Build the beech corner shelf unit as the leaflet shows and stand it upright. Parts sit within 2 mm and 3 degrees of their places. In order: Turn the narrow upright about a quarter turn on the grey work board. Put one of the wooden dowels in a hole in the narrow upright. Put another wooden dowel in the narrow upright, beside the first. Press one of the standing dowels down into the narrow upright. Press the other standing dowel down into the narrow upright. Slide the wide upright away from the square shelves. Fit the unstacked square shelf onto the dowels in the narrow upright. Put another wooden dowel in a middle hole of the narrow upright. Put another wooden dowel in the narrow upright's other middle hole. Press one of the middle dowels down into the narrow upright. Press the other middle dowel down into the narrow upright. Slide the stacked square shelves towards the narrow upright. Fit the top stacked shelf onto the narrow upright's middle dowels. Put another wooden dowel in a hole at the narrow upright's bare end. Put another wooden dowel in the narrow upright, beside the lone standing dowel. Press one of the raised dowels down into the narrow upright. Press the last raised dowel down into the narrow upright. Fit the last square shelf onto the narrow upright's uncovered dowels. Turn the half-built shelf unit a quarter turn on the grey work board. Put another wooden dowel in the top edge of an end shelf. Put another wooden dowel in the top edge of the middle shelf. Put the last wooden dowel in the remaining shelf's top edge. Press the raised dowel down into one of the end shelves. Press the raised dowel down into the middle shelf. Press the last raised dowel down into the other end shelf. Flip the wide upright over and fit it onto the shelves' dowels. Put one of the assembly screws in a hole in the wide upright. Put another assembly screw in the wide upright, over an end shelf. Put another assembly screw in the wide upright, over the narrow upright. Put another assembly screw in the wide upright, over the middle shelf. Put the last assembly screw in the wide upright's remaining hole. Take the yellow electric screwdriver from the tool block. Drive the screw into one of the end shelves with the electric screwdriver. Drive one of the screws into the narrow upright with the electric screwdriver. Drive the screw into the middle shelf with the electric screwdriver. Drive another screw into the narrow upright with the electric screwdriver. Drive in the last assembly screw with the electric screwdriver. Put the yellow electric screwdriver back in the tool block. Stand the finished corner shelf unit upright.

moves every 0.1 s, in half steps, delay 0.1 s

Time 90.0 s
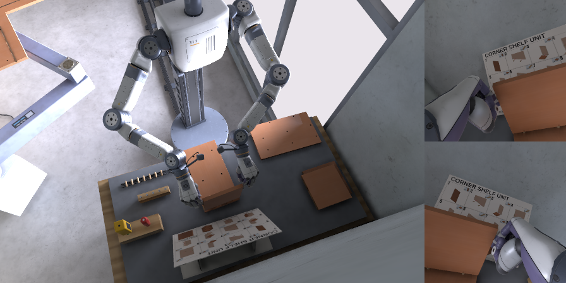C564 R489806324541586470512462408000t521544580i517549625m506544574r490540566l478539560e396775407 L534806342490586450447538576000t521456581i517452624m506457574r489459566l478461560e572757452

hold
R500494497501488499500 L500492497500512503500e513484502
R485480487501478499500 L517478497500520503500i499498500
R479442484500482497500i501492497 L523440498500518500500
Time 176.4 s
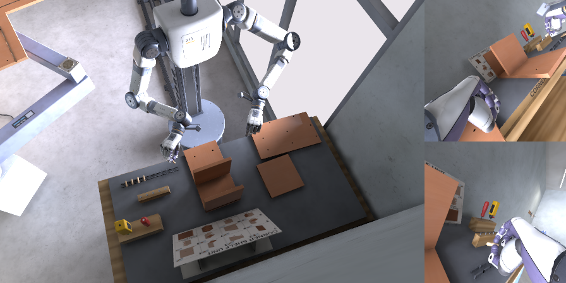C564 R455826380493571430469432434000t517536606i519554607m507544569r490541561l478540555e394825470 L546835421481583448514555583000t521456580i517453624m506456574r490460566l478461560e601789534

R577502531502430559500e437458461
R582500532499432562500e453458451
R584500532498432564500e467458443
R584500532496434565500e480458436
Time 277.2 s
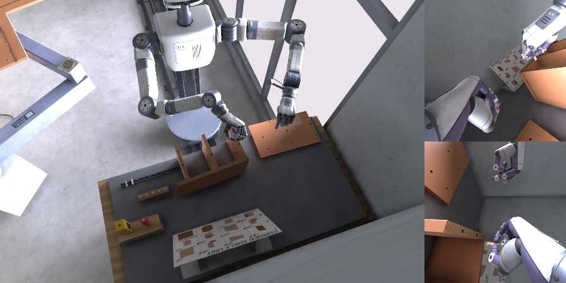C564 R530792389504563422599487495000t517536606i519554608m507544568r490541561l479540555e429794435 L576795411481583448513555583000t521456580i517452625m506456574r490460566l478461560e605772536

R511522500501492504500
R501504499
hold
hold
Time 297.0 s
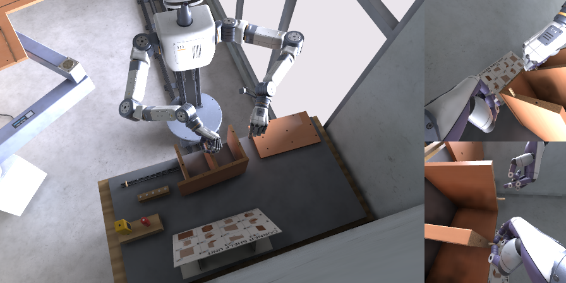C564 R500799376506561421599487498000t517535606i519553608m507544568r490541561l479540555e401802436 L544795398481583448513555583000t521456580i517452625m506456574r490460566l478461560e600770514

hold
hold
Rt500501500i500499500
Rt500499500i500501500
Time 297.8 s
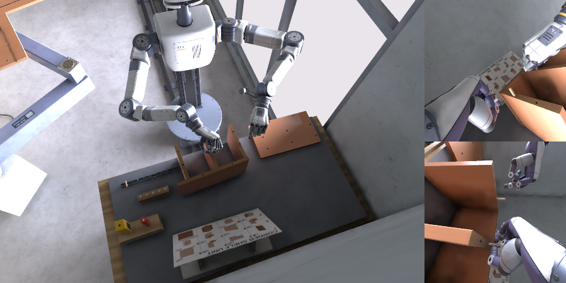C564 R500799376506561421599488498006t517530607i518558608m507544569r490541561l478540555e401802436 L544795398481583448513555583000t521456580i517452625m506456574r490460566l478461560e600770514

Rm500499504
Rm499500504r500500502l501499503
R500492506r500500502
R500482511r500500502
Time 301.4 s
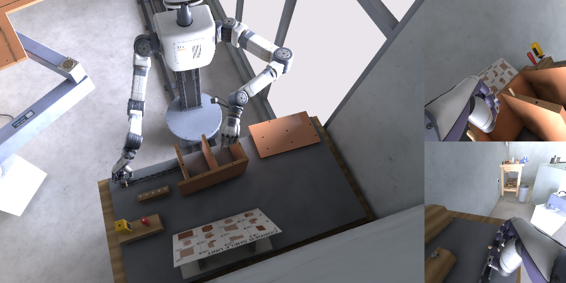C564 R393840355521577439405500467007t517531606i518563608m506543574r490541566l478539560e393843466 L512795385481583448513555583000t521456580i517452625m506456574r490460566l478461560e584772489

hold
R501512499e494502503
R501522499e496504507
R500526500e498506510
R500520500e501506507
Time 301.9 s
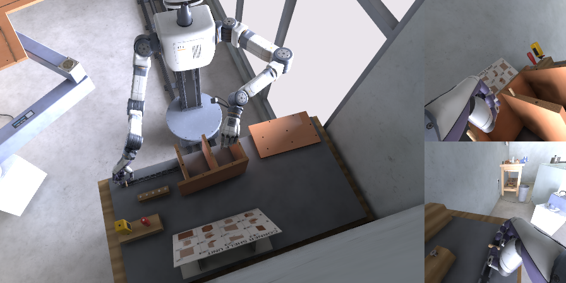C564 R394843355521577439405500467007t517531606i518563608m506543574r490541566l478539560e393844467 L512795385481583448513555583000t521456580i517452625m506456574r490460566l478461560e584772489

R501512501e500504503
hold
R500502500
hold
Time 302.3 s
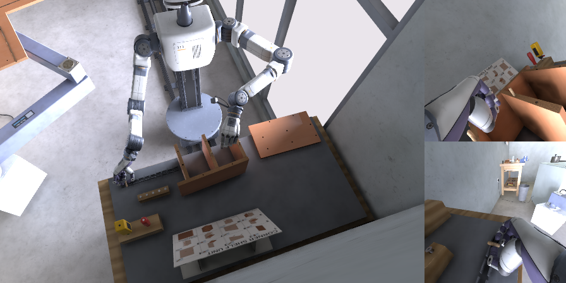C564 R394845355521577439405500467007t517532606i518563608m506543574r490541566l478539560e393845467 L512795385481583448513555583000t521456580i517452625m506456574r490460566l478461560e584772489

Rt500499501
hold
Rt500504501i500495500
hold
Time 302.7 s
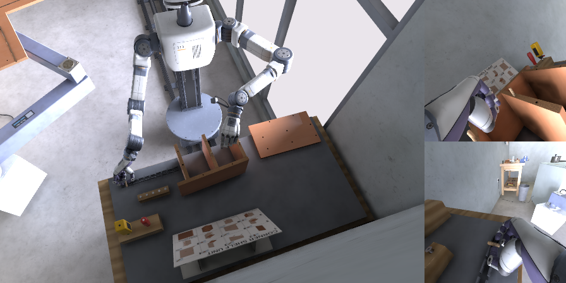C564 R394845355521577439405500467007t518531606i518563608m506543574r490541566l478539560e393845467 L512795385481583448513555583000t521456580i517452625m506456574r490460566l478461560e584772489

Rt500504500i500495500
Ri501495500
Ri501495500
Rt500502500i501495500
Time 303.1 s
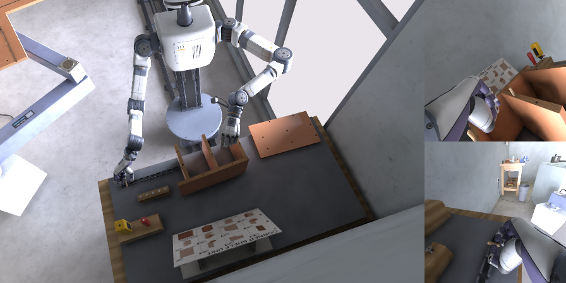C564 R394845355521577439405500467000t518535606i519557608m506543574r490541566l478539560e393845467 L512795385481583448513555583000t521456580i517452625m506456574r490460566l478461560e584772489

Rt499497500i500495499
Rt500499499i500498498
R499500499t499500499m500500498r500500498l501500498
R501492499t500503499i500499499m500500497r500500497
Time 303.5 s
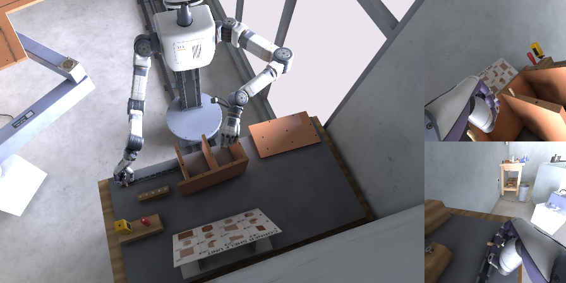C564 R394846355521577439405500467000t518534606i519554607m506543574r490541566l478539560e393845467 L512795385481583448513555583000t521456580i517452625m506456574r490460566l478461560e584772489

R500482500l501500497
R500470500m500500497r500500497
R500462500i500498500l500500498
R500448500m500500498l500501498
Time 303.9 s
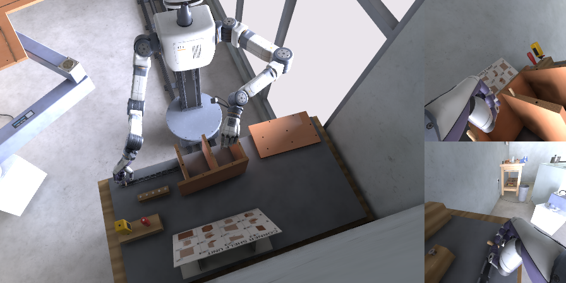C564 R394841355521577439405500467000t518536606i519554608m506543570r490541562l479539557e393843465 L512795385481583448513555583000t521456580i517452625m506456574r490460566l478461560e584772489

R500430500r500501499
R500402500t500503499e498462458
R500378500e498446446
R500370500e502438442
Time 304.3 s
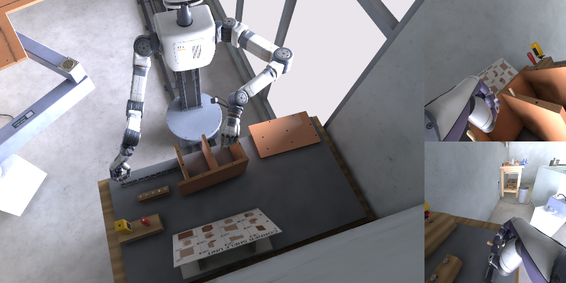C564 R394824355521577439405500468000t518536606i519554608m506543569r490541561l479540555e393836457 L512795385481583448513555583000t521456580i517452625m506456574r490460566l478461560e584772489

R501366499e507430441
R508370500500496506500e505428445
R521380502497486517500e501436458
R552422505491468539500e487474487
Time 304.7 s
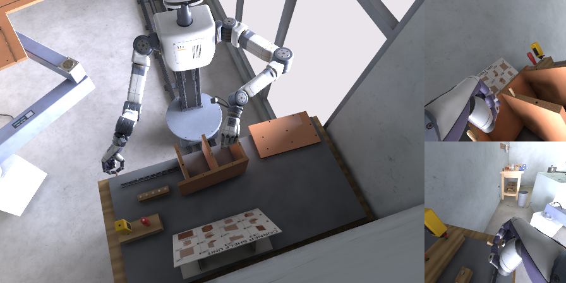C564 R395797355520577439406497465000t518536606i519554608m506543569r490541561l479540555e394822446 L512795385481583448513555583000t521456580i517452625m506456574r490460566l478461560e584772489

R579466507488450559500
R595494509486442572500
R595500509486440572500
R597504509486438572500
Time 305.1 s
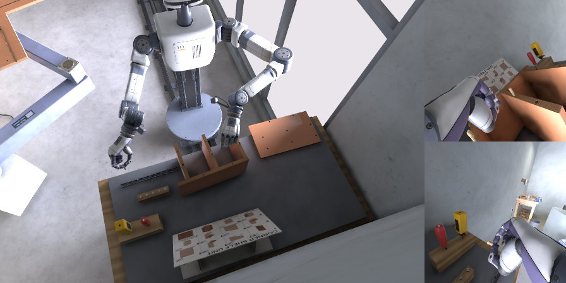C564 R410789357508578437433457439000t518536606i519554608m506543569r490541561l479540555e388824449 L512795385481583448513555583000t521456580i517452625m506456574r490460566l478461560e584772489

R596502510485438570500e452496519
R593502510488438571500t500502499i500497498e449484513
R588502510490436571500e450470506
R583502508493434571500e453458498
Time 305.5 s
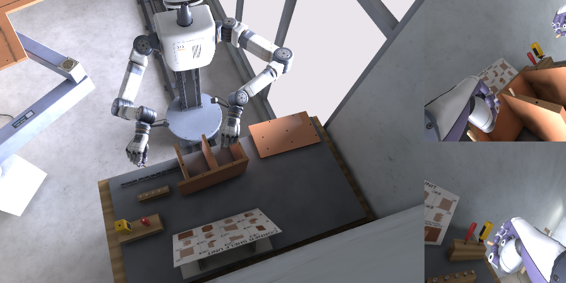C564 R429789359497572431494431428000t518536606i519554608m506543569r490541561l479540555e378821452 L512795385481583448513555583000t521456580i517452625m506456574r490460566l478461560e584772489

R578502508496434568500e459448492
R576500507499434568500e468436484
R573498507499436568500
R573498507499436568500
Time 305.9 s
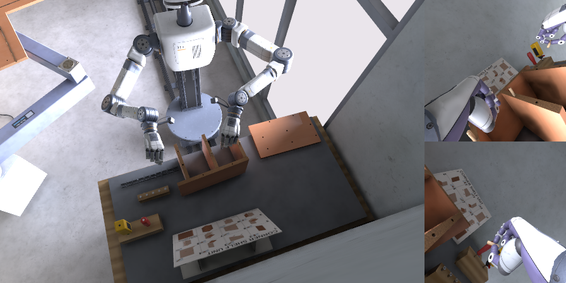C564 R446789361494568427558443442000t518536606i519554608m506543569r490541561l479540555e372808448 L512795385481583448513555583000t521456580i517452625m506456574r490460566l478461560e584772489

R576498507499434568500
R576500507499434568500
R571506507500438564500
R552526505501454547500
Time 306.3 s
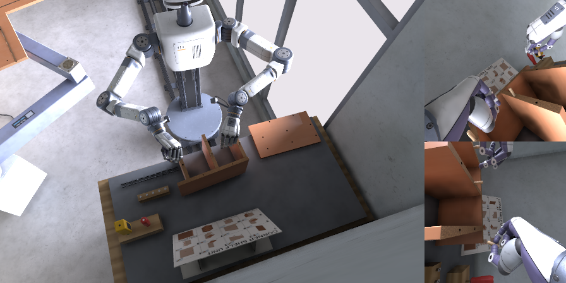C564 R461789363496564423596482480000t518536606i519554608m506543569r490541561l479540555e378794441 L512795385481583448513555583000t521456580i517452625m506456574r490460566l478461560e584772489

R531540503501472527500
R510534502500488511500
R503514500500496503500
hold
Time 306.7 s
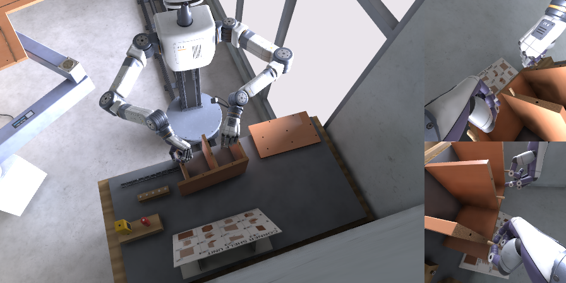C564 R467796363498563422600500497000t518536606i519554608m506543569r490541561l479540555e380793440 L512795385481583448513555583000t521456580i517452625m506456574r490460566l478461560e584772489

hold
R500498500
hold
R500500500490500501500
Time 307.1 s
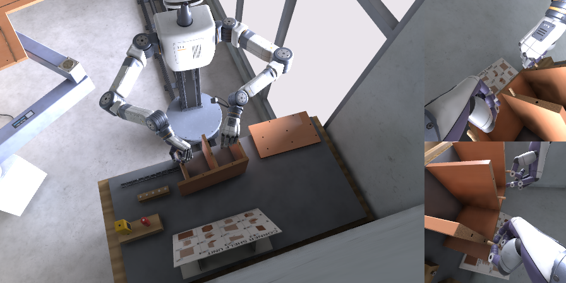C564 R467795363498563423600500498000t518536606i519554608m506543569r490541561l479540555e380793440 L512795385481583448513555583000t521456580i517452625m506456574r490460566l478461560e584772489

R503502503475500502500
R504506504465500504500
R504504504460500505500
R504502501470500504500
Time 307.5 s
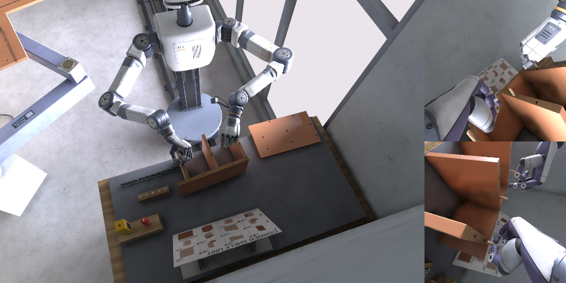C564 R468795363497548412600501497000t518536606i519554608m506543569r490541561l479540555e377798442 L512795385481583448513555583000t521456580i517452625m506456574r490460566l478461560e584772489

R504502501484500501500
hold
R500500500500500500500
hold
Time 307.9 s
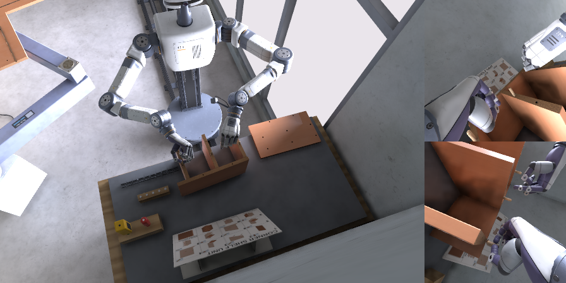C564 R468795363497538408600502497000t518536606i519554608m506543569r490541561l479540555e377799443 L512795385481583448513555583000t521456580i517452625m506456574r490460566l478461560e584772489

hold
R500502500499500499500
R500506500497500497500
R500510500497500497500
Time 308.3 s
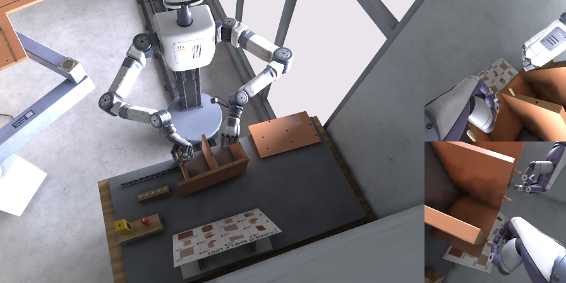C564 R468796363497538408600501497000t518536606i519554608m506543569r490541561l479540555e377800443 L512795385481583448513555583000t521456580i517452625m506456574r490460566l478461560e584772489

R500510500
R500510500
R500508500
R500506500
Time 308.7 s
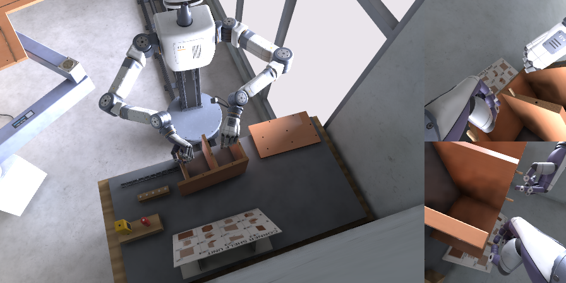C564 R468798363497537407600500497000t518536606i519554608m506543569r490541561l479540555e376802444 L512795385481583448513555583000t521456580i517452625m506456574r490460566l478461560e584772489

hold
hold
hold
hold
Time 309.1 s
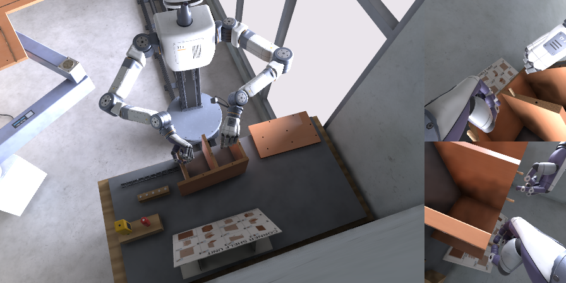C564 R468798363497537407600500497000t517536606i519554608m506543569r490541561l479540555e376802444 L512795385481583448513555583000t521456580i517452625m506456574r490460566l478461560e584772489

hold
hold
hold
hold
